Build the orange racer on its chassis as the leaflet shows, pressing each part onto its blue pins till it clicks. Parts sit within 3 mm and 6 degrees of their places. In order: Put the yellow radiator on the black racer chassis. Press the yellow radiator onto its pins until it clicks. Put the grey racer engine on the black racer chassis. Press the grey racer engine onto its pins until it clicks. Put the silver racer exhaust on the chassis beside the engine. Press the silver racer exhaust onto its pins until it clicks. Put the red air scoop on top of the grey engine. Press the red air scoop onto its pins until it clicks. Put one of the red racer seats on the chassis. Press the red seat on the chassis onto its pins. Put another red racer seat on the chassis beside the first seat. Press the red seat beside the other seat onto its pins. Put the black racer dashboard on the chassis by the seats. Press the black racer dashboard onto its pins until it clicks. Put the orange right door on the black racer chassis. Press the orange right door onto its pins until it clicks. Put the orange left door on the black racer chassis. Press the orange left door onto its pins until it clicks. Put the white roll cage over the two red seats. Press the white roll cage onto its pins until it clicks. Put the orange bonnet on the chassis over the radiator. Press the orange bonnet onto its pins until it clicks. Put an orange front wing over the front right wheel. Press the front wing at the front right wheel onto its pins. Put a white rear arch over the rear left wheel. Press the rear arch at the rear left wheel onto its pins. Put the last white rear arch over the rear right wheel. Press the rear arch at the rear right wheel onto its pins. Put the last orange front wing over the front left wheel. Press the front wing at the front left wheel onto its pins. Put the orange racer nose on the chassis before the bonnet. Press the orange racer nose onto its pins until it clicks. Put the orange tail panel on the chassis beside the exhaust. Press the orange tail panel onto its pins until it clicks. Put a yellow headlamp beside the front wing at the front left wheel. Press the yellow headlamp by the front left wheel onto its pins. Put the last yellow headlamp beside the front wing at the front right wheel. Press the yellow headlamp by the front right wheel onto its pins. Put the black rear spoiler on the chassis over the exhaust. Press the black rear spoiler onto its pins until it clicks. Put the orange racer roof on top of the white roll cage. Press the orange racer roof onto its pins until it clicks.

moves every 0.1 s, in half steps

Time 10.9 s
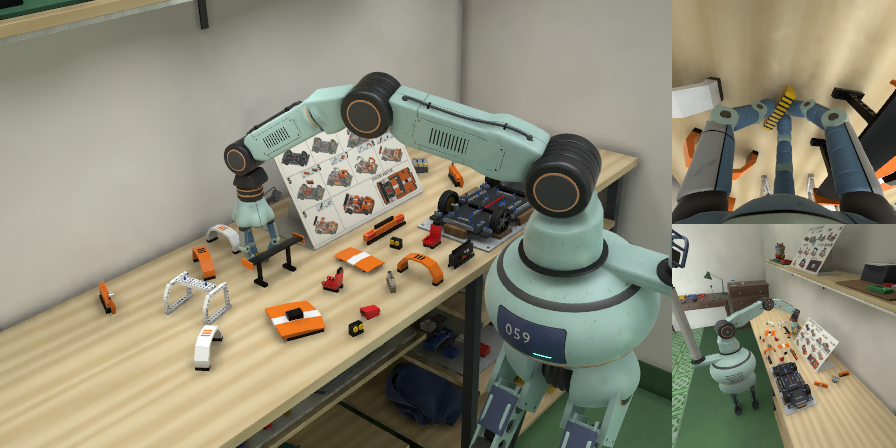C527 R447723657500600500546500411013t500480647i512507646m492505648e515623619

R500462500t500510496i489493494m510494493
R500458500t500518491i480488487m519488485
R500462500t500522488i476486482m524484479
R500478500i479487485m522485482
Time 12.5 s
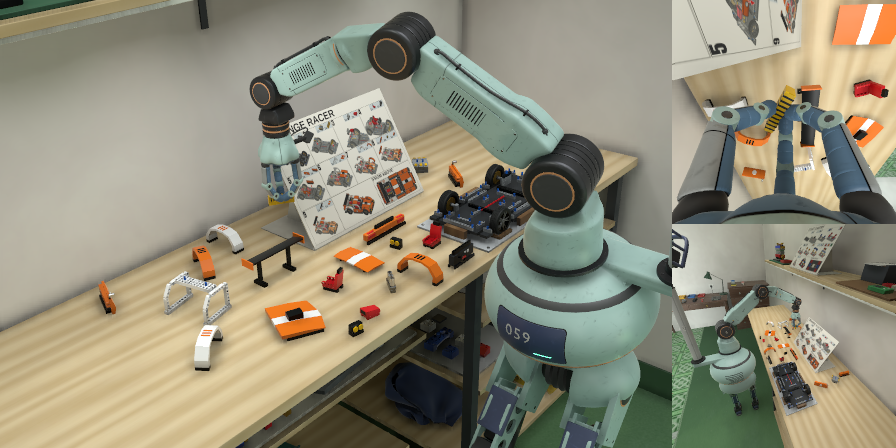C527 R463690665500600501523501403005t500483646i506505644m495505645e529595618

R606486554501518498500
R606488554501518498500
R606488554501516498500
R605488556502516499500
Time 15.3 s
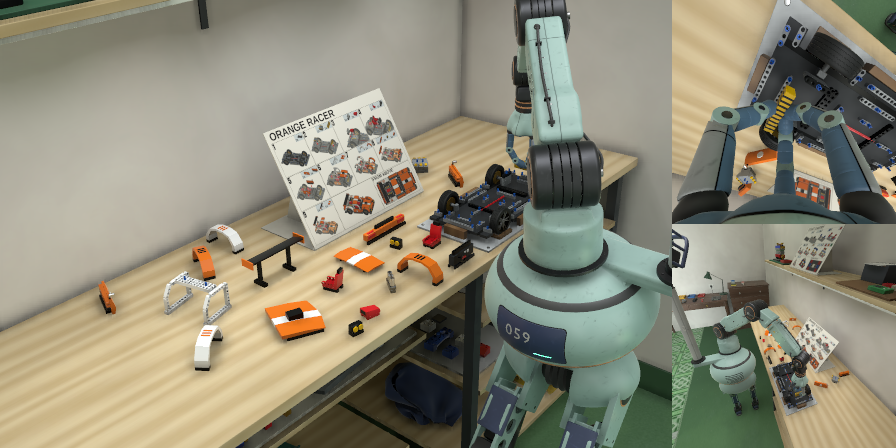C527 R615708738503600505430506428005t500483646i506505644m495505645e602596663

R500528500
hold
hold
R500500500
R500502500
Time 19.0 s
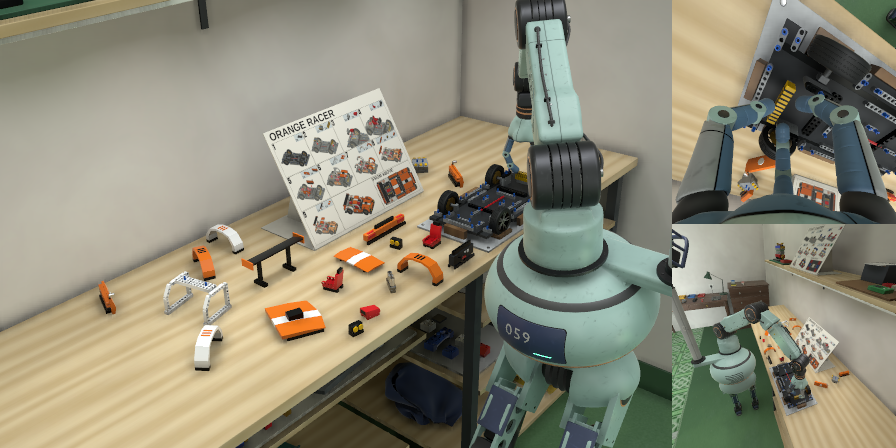C527 R616709737503600504429505430030t500479646i522511648m478511647e603597664

R493474496502502499500t500485500i510507499m490508500
R484494491504506499500t500473500i520512499m479513500
R478506488504508499500t500466500i529517500m471517500
R479508486507506498500t500463500i533519500m467519500
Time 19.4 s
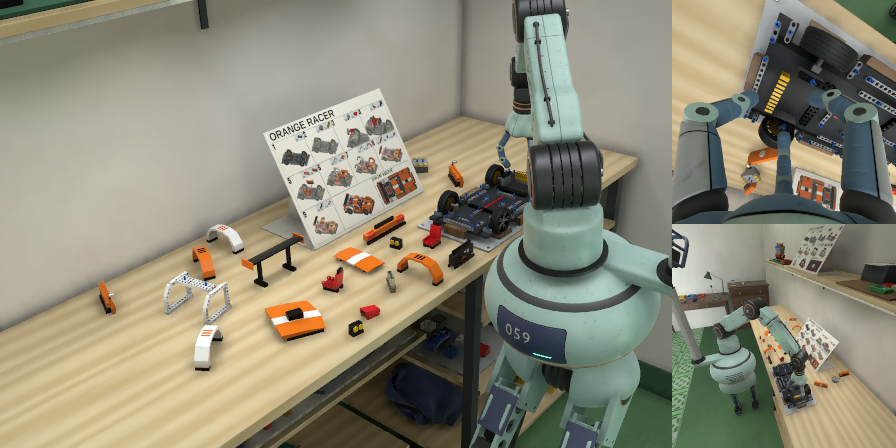C527 R613707736504600507426507433075t500453647i539522647m461522648e600593661

R479510486507506498500t500466500i532519499m468519499
R479510486507508498500t500479500
R479510486506508500500
R479510486504508499500t500496499
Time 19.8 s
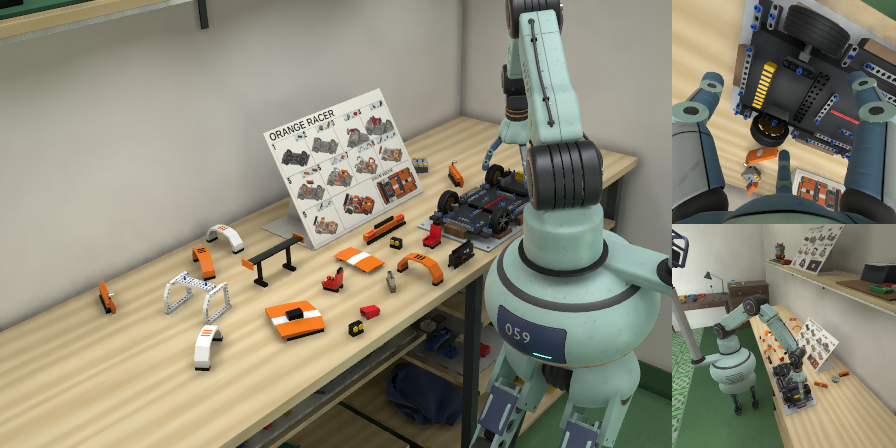C527 R608709733505599512423512438142t500421647i570540647m430541647e597590659

R478510488505508497500
R478510488507506498500
R479510486506506500500t500499500
R479508486506508500500
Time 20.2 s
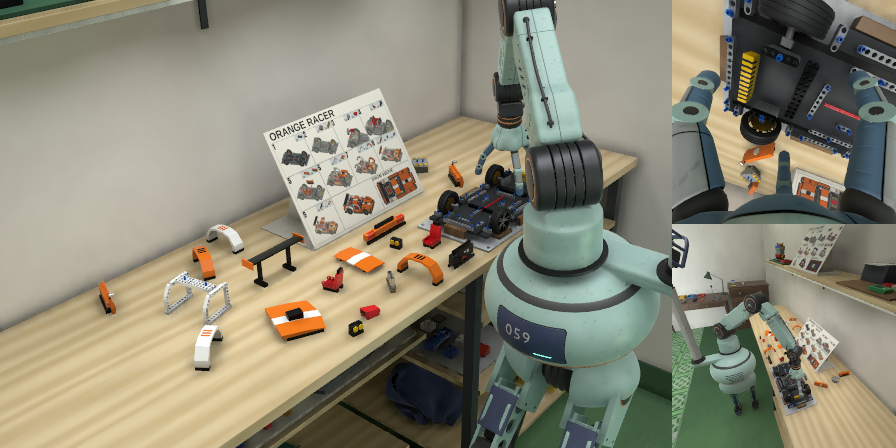C527 R604711730508598516420516442142t500418646i571541646m429541647e593589657

R481508486506508500500
R480508488506506500500
R486506492504504499500
hold
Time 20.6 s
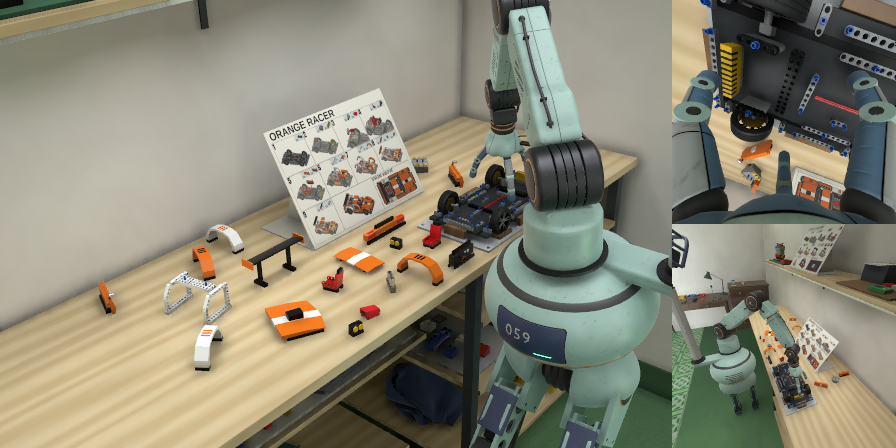C527 R600713728509598520417519447142t500418647i571541646m429541647e590587656

hold
R501512498
R501522498498500499500
R499518498498500501500
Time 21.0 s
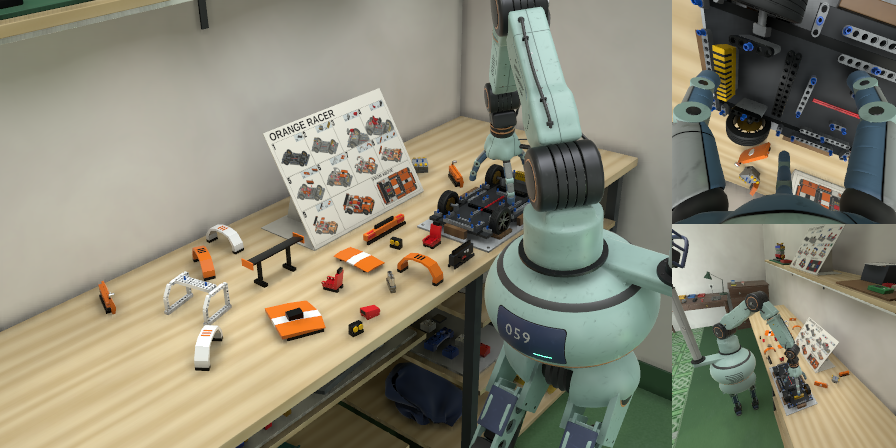C527 R600715727509598519417518447142t500418647i571541646m429541647e590589657

R496512499496500505500
R497512497498500506500
R497514497498500506500
R497516497498500506500
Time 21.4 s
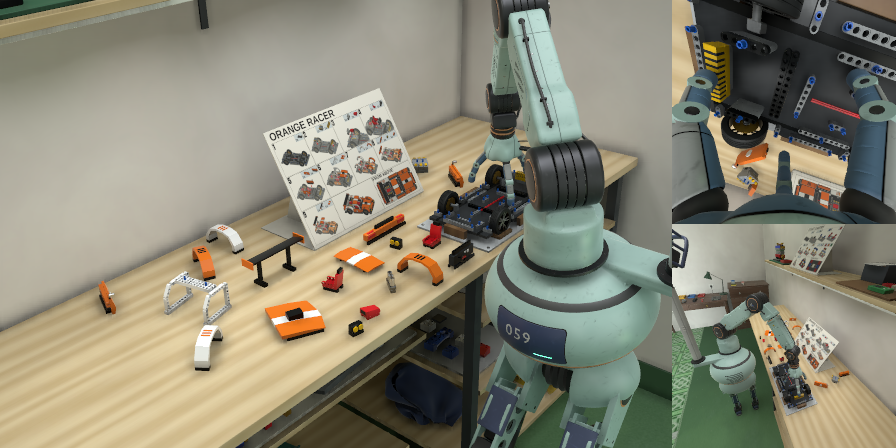C527 R599716727506598517417515447142t500415645i572539646m429541647e590590658

R497518497498502506500t500504502i499503501
R499518498498502506500t500506503i499504501
Rt500508503i498504501
Rt500509504i497504500
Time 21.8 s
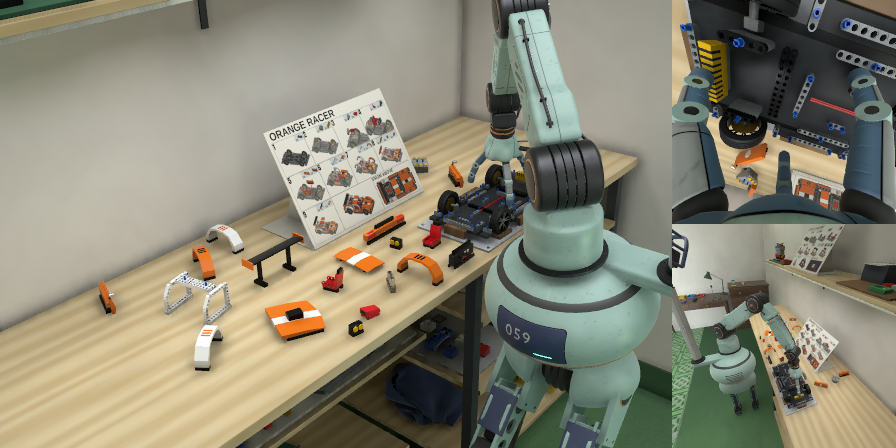C527 R599716727506598516416514447142t500413644i573540647m429541647e591590658

Rt500510504
R499518498t500511504
R499520498498500508500t500512504i496503500
R497522497497500510500t500512504i496502501
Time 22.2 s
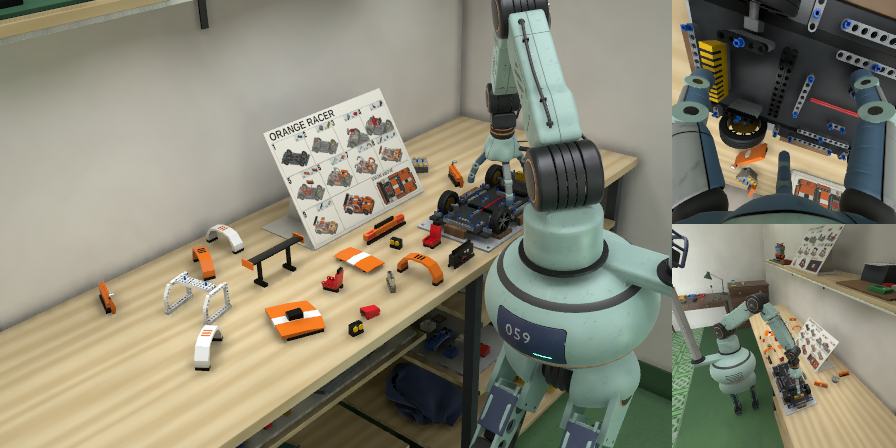C527 R599716727506598517417514447142t500414645i573542646m429541647e591590658

R497526497495502511500t500513505
R495528496492500512500t500514505i496501501
R495530496492500514500t500516506i495501501
R497534497491500516500t500518507
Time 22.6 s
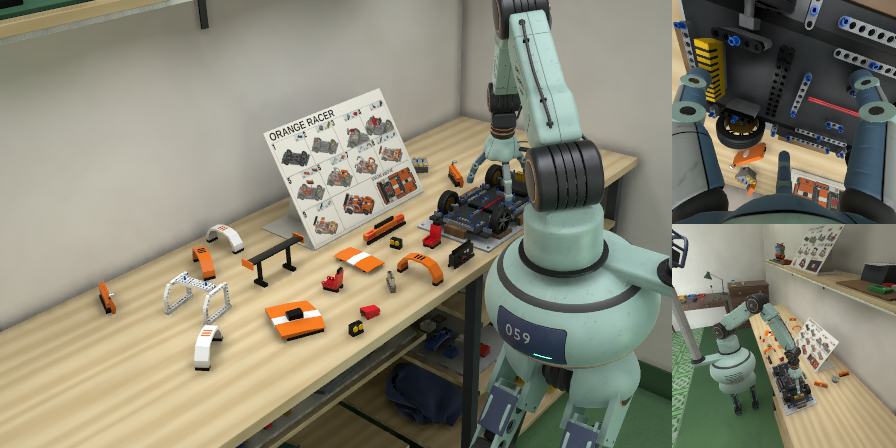C527 R598716727504599516416512446142t500411643i572542646m429541647e591590659

Rt500521508i495501502
Rt500523508
Rt500525509i495501502
R499534498490500514500t500526509i494500502
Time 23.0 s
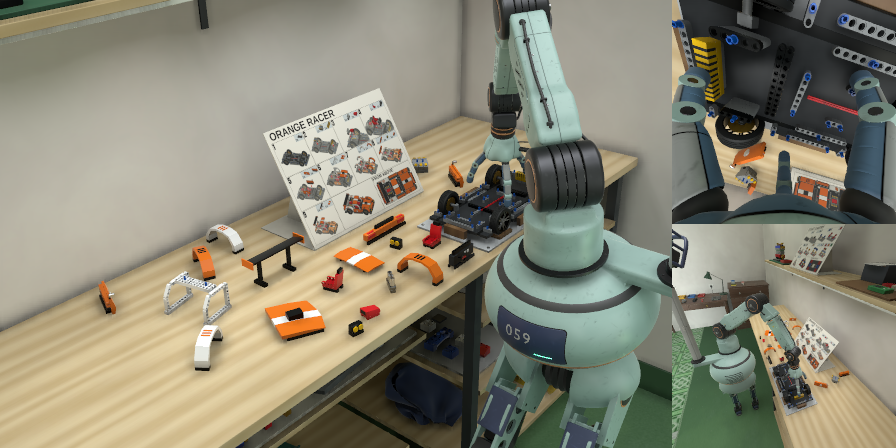C527 R598716727503599516416511447142t500410643i572543646m429541647e591590659

Rt500528509
Rt500529509i494499502
R499534496492500512500t500531509
R501528496495500509500t500532510i493498503
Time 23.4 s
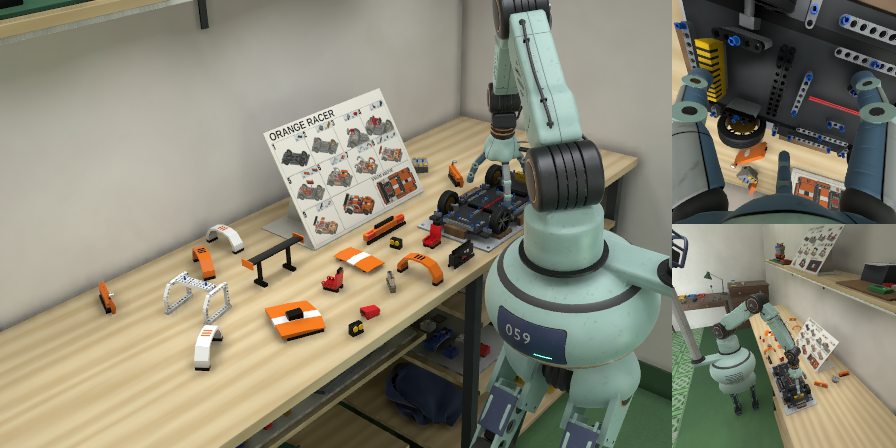C527 R598716727504599517416512447142t500412644i572544645m429541647e591590658

R504522499497500503500t500532509
R504516499502498501500t500532508i493495503
R502508499504498501500t500530507i492493504
R502498499502498501500i491492504
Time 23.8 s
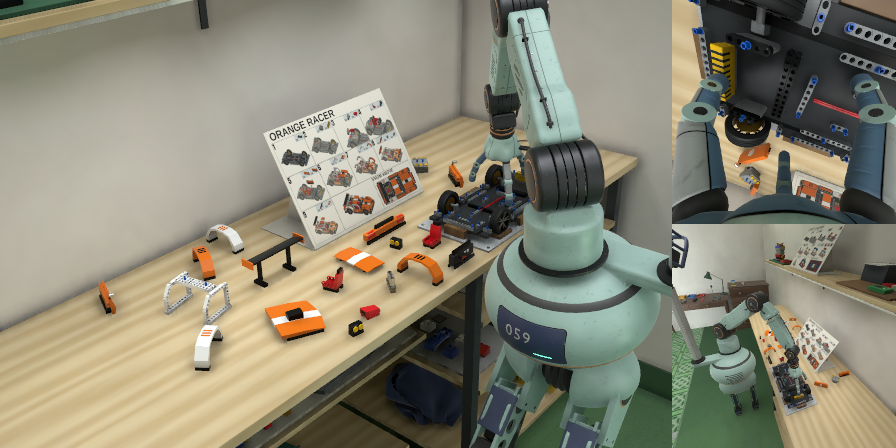C527 R600715728509597520417519448140t500429650i568544647m429541647e590589657

R501484496498500501500t500519503i494493503
R501462488491500504500t500511501i502497500
R503442480488500507500t500482496i506500498
R502442461481500509500t500476495i506502498
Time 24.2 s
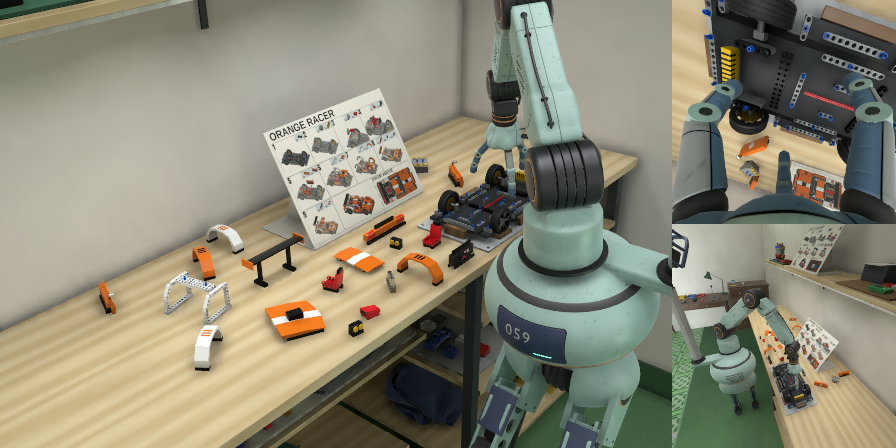C527 R600708725508599515417515447131t500439652i567539648m429541647e591584653

R503454451476500512500t500479495
R503464457478500511500
R502474469483500508500
R502486484
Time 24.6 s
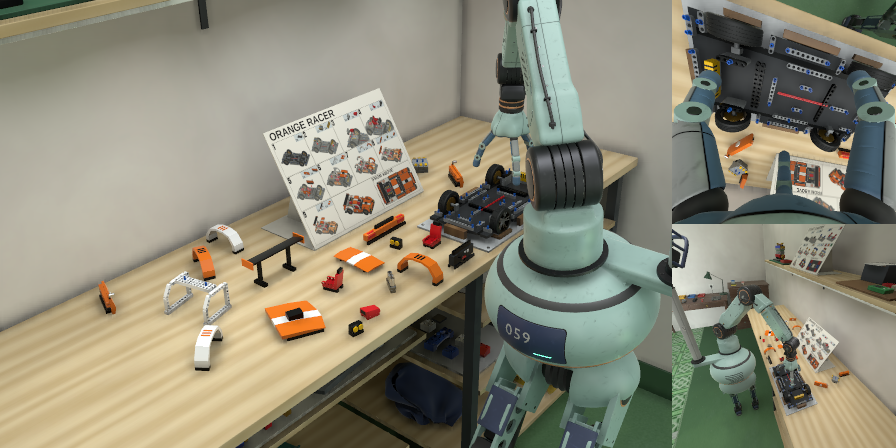C527 R600699716500600501416501446142t500419647i571541647m429541647e593580649

R501496496
hold
hold
B498500500
B489501499
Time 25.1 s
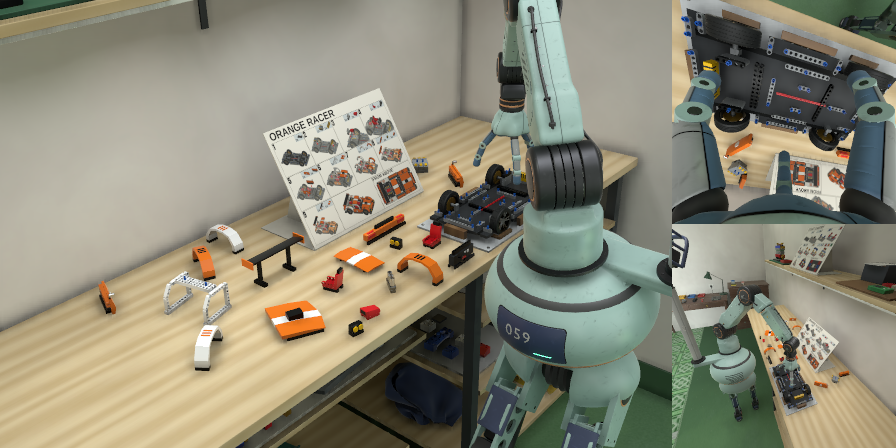C527 R600699715500600500416500446142t500418647i571541647m429541647e594579649

B474503498
B459504498
B450505497
B447505497
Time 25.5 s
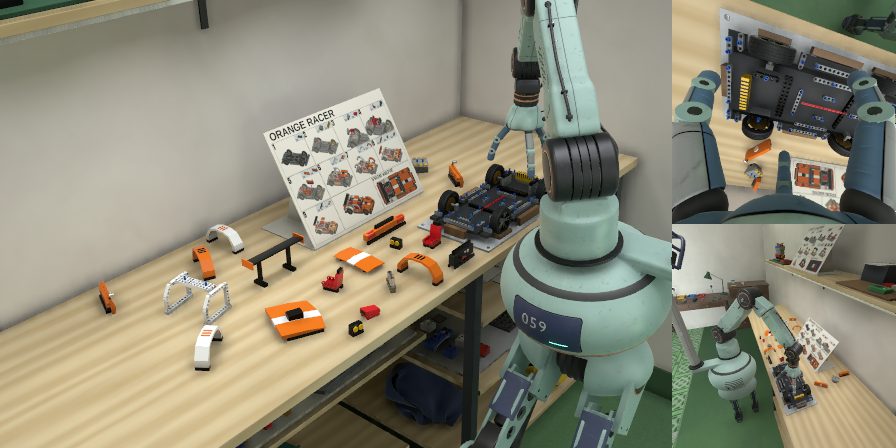C527 R613699726500600500416500446142t500418647i571541647m429541647e606579660

B452505497
B462504498
B477502499
B492500500
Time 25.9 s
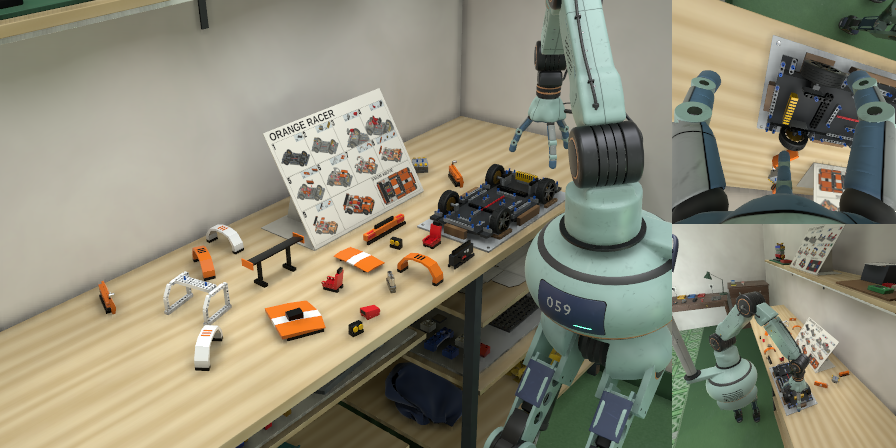C527 R628699738500600499415499447142t500418647i571541647m429541647e619579671

hold
hold
hold
hold
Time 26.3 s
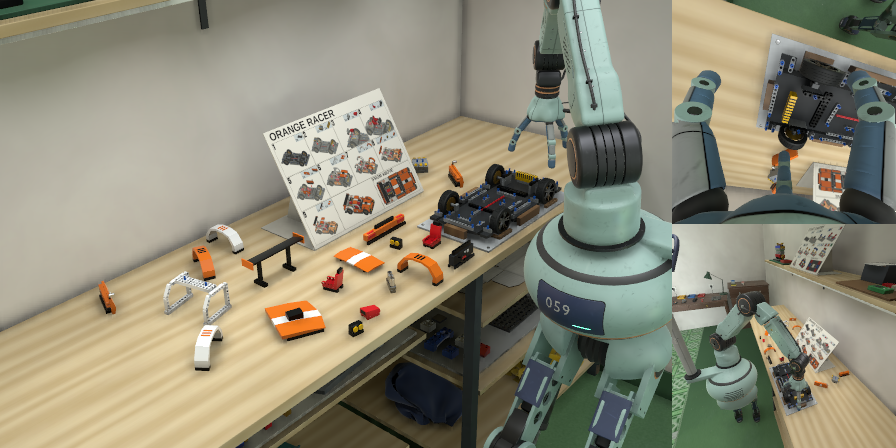C527 R626699737500600500415500447142t500418647i571541647m429541647e619579671

hold
hold
R485482508502494501500
R469470521504488499500t500505500i495497500m505497500
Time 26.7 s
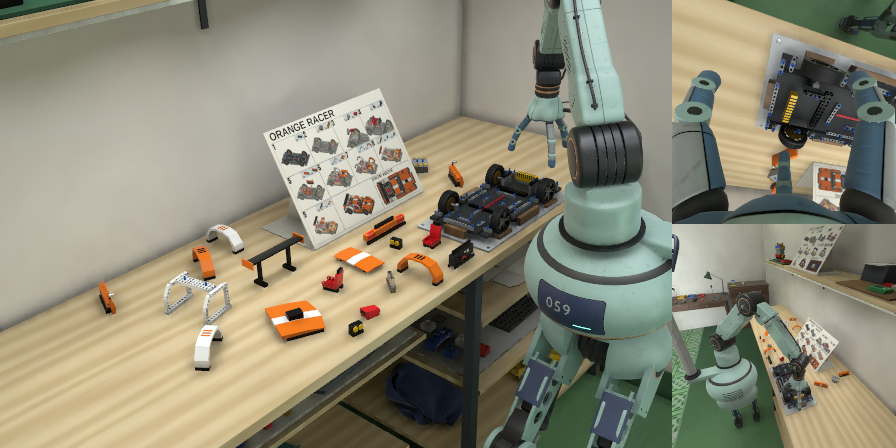C527 R626698737500600500416500446142t500418647i571541647m429541647e618579671

R445484535509480498500t500512500i490494500m510494500
R425504548511472499500t500511500i490494500m510494500
R414514557513466499500t500509499i491495499m509494499
R409516560513464497500t500506500i491495500m509494500
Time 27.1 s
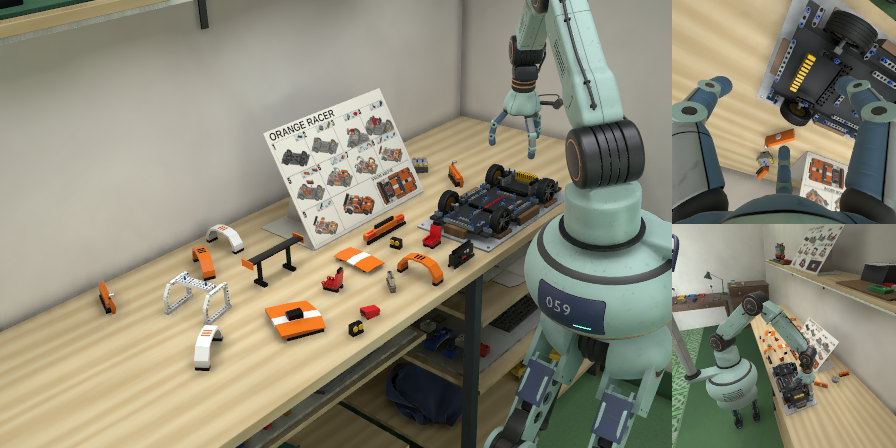C527 R610696748500600508429506430121t500431647i559534647m441534647e611582673

R407516560513464497500t500505500i490494500m510494500
R407516560515464498500t500506500i490494500m511494500
R407516562516464496500t500507500i490494500m510494500
R407516562514464494500t500508500i490494500m510494500
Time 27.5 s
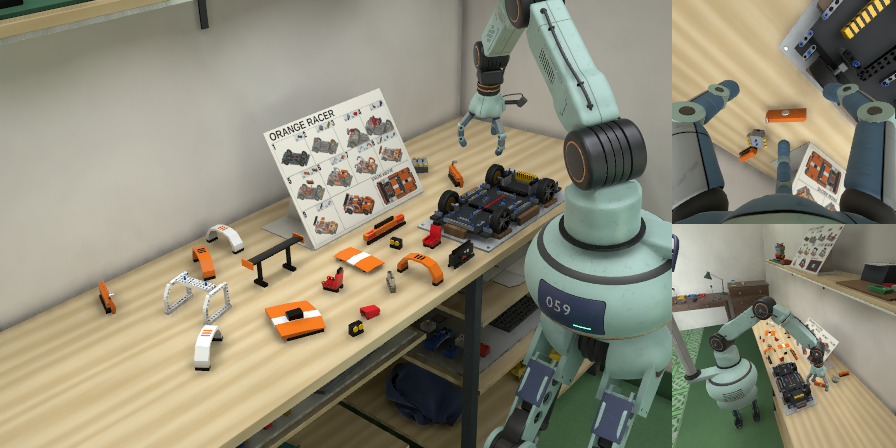C527 R590700762500598518451516414098t500439647i547527647m453527647e600591678

R407516562514464494500t500508500i490494500m510494500
R407516562516464494500t500508500i491495500m509495500
R407518562517466492500t500509500i496498500m504498500
R408518562515466490500t500509500i497498500m503499500
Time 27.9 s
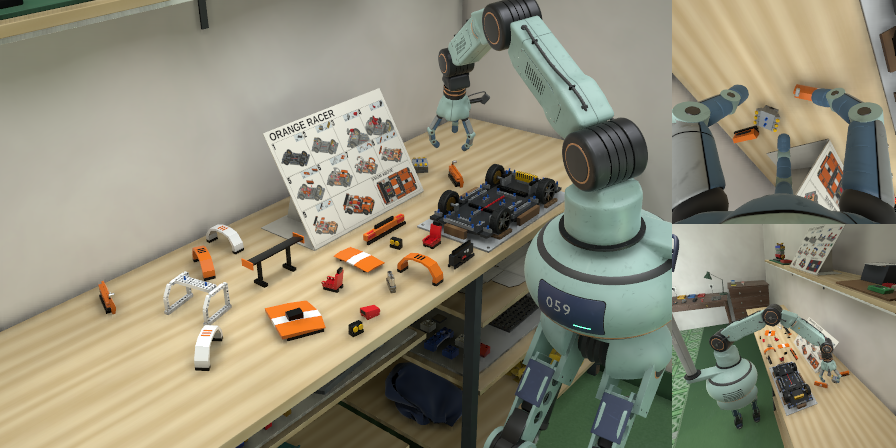C527 R572703774500596527474526407077t500447647i538522647m462521647e590604683

R411516559513468491500i499500500m501500500
R419516553513470491500t500509499i485492497m514492497
R444524539512478493500t500504500i499499500m501499500
R467532522507488498500t500511498i488493497m512493497
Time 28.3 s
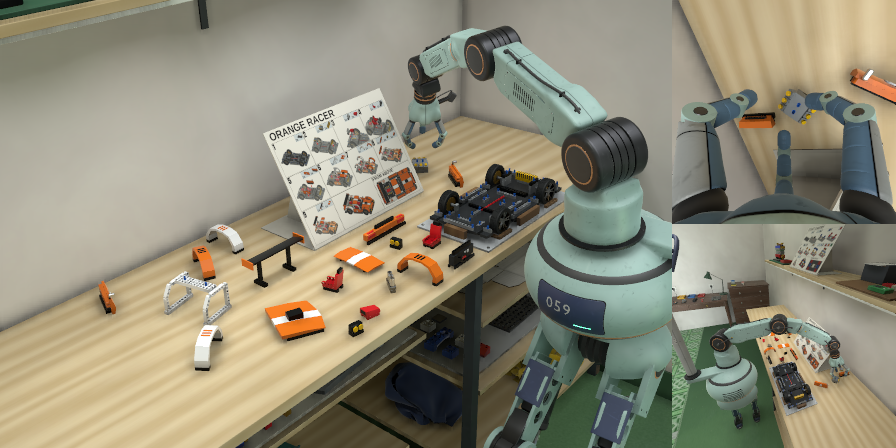C527 R552708786500593536499536407057t500459646i529517646m470517646e583621687

R487522511t500501500i506503501m494503501
R496508505502498501500t500499500
hold
hold
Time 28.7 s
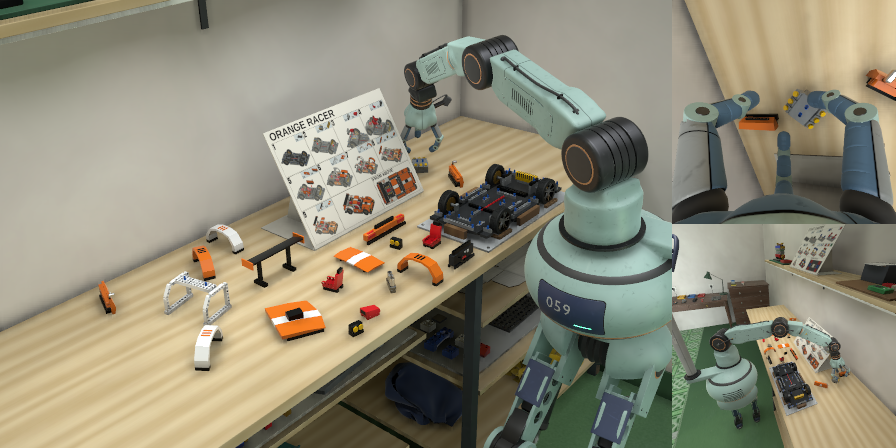C527 R551710788499593537502537407063t500460646i534520647m466520646e582624688

R502522494
R505546491500502500500t500504500i496498500m504498500
R502552492t500508500
R501544498t500504500i496498500m504498500
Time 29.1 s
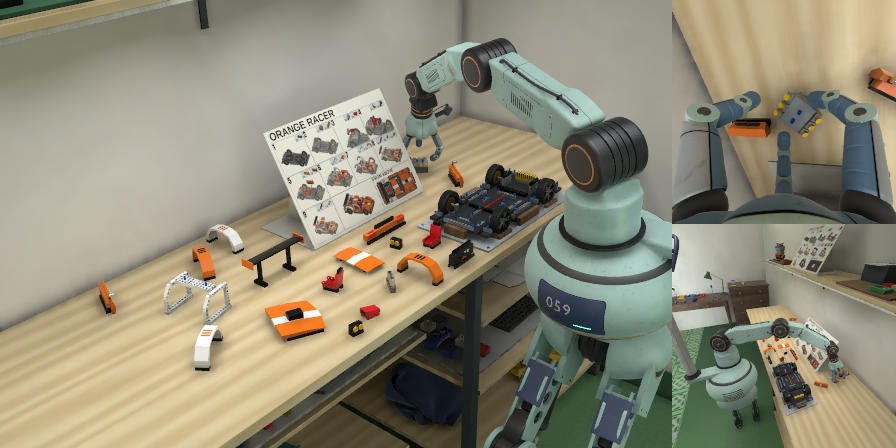C527 R551718787500593537501537407059t500463646i532519647m467519646e582627689

R500526500t500504500i496497500m504498500
Rt500504500i496497500m504498500
Rt500501500i499499500m501499500
R500500500t500504499i494497498m506497498
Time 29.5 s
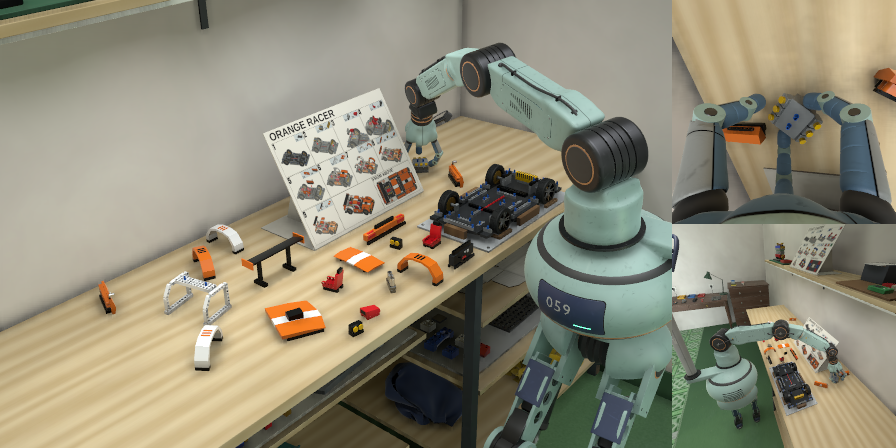C527 R551721787500593537501537407050t500468646i529516647m471517647e582629689

Rt500509497i487493495m513493495
Rt500515495i480489492m520489492
Ri480490492m520490492
Rt500492503i500504502m501503502
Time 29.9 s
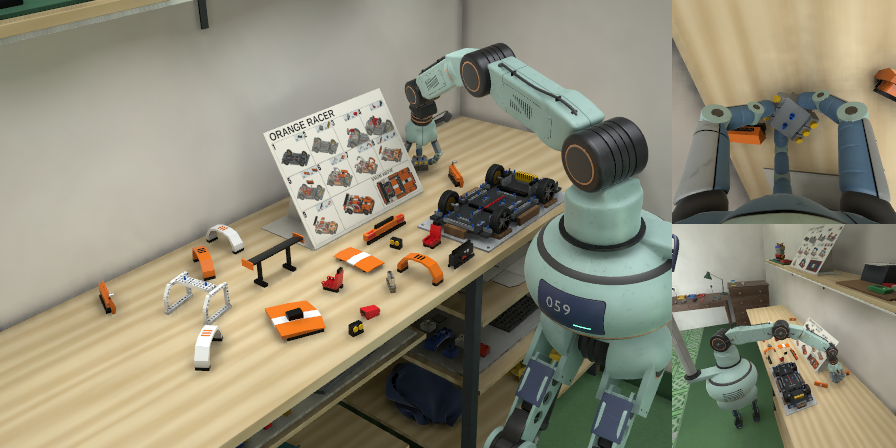C527 R551722787500593537501537407036t500480642i527509645m473510645e582629689

Rt500488505i501505502m500505502
R500496500t500488504i501506502m500505502
R500480500t500496501i498505500m502504500
R500462500t500500499
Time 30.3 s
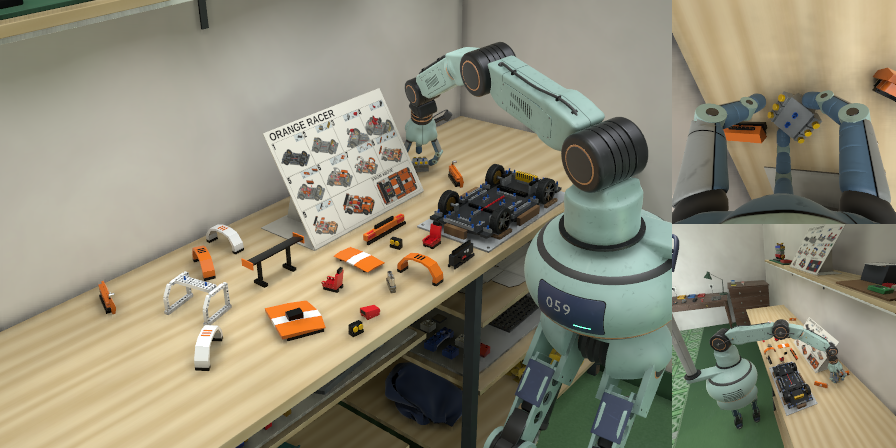C527 R551720787500593537501537407050t500468647i529516647m471516647e582628689

R501456498t500501500i497503500m503502500
R501462498t500501500i497501499
R500478500i496500499m504499499
Ri496498499
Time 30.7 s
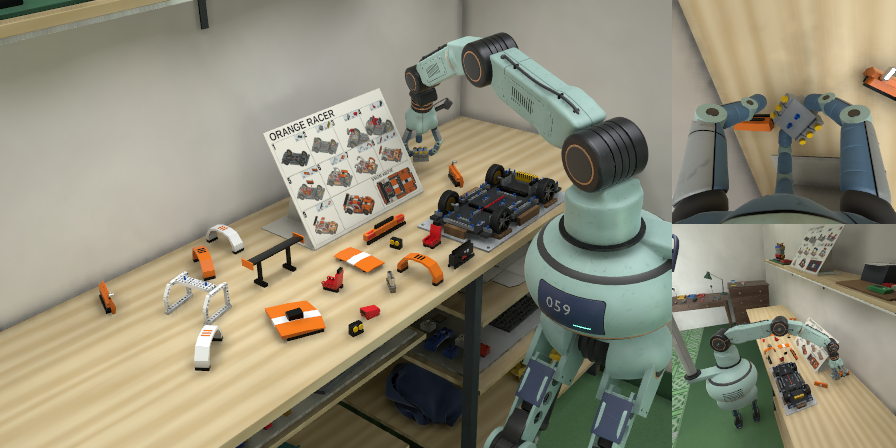C527 R551712786500593537501537407050t500469647i528519647m471518648e582623688

Ri496498499m504498499
Ri496497499m504498499
R500498500i495497499
R508496488499506502500m505498498
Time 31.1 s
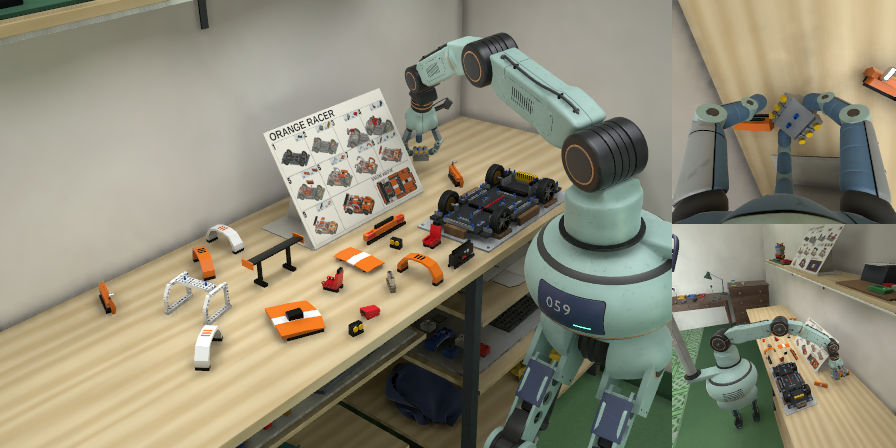C527 R551712786500593537501537407049t500469647i528517647m472517647e582623688

R517490467497516503500i495498498m505498498
R529484448492526506500i495498498m505498498
R538480429488536507500i494498498m505498499
R542478420488540507500m506498499
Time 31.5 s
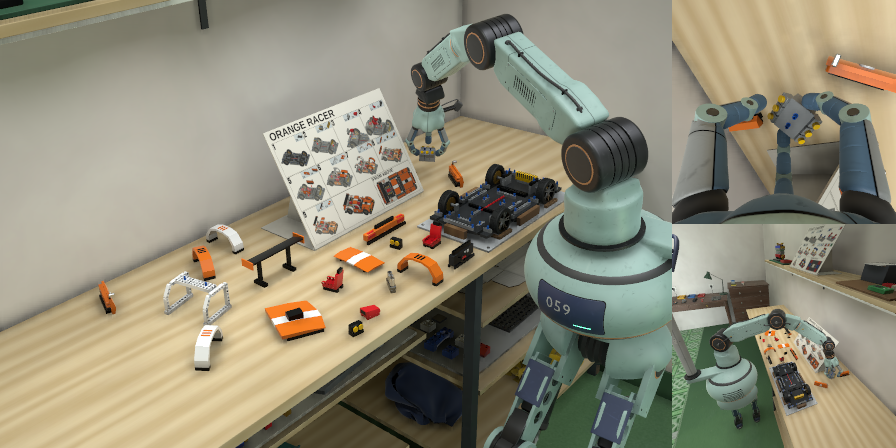C527 R556710778502594534486534407048t500469647i528515647m472516647e583610683

R543478416488542505500
R545478417486544505500
R545478417486544505500i494499499
R545478417489544503500i493499499m507499499
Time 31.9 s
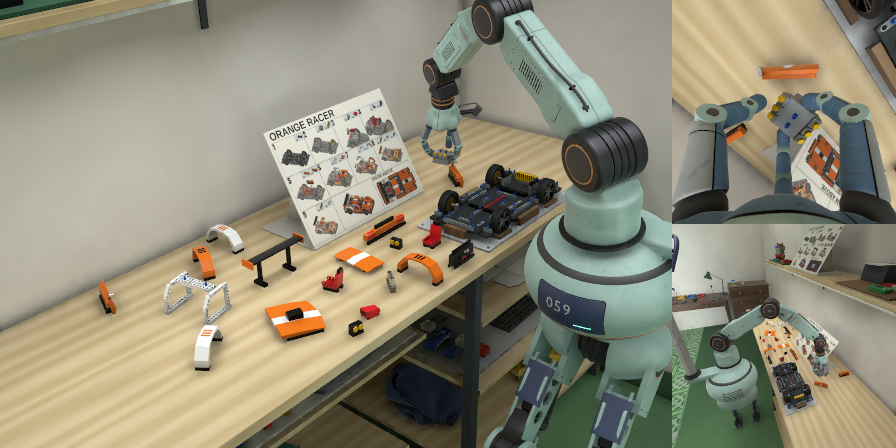C527 R566704757507597523452523415047t500469647i528515647m472515647e586594674

R545478417489544501500m507499498
R545478417490544499500
R545478417490544499500i493500498
R540482420488548499500i492500498m507499498
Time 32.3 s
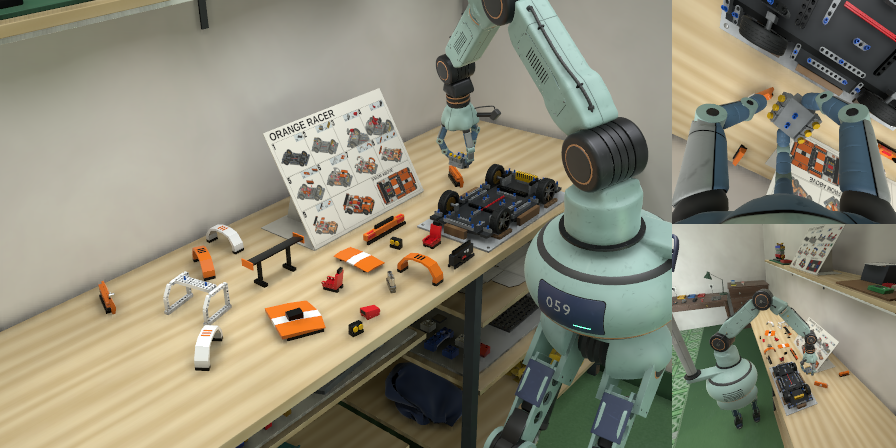C527 R575700741511598515429519432047t500469647i528515647m472515647e589583665

R534486420488550497500
R527490424491554495500m508500498
R519494429491558494500
R512500433491558489500i492499498
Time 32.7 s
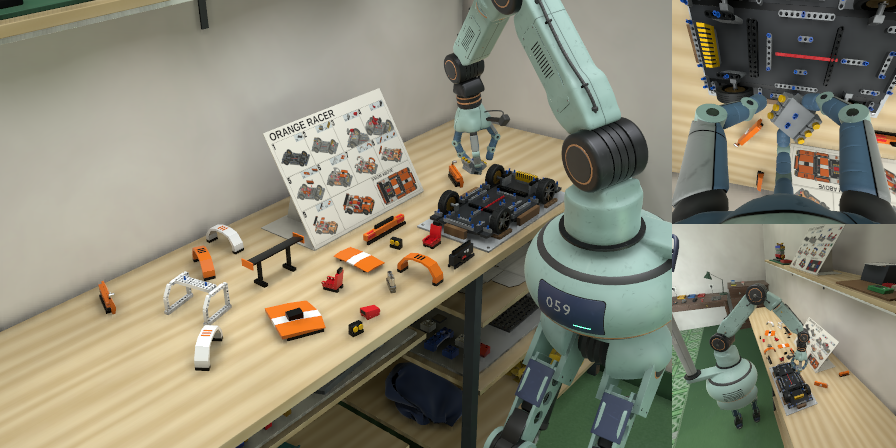C527 R583697722517598501407517468047t500469647i528516647m472515647e590577659

R504504439491560487500
R497508443494562486500i491499498
R491512448494564484500m509499498
R489516449496562482500
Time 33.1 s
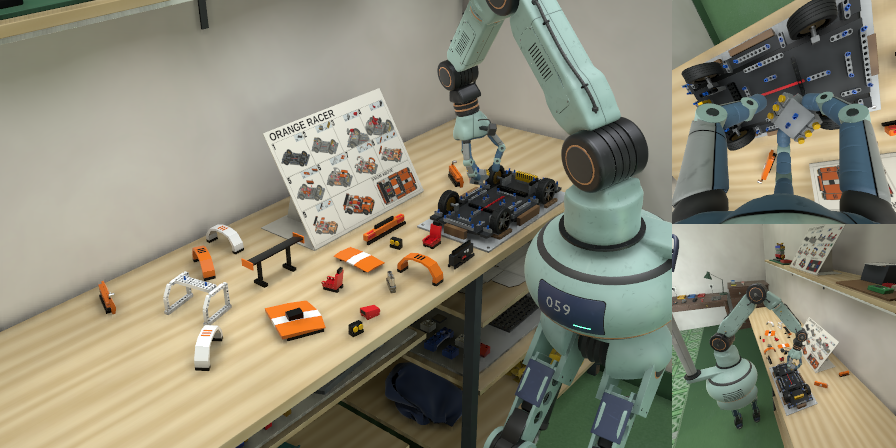C527 R583699708525596486404527512047t500469647i528516647m472516647e587578658

R488516451497562481500
R488516451498558479500i491499497
R491516456499554479500
R492524467500540484500i490499497
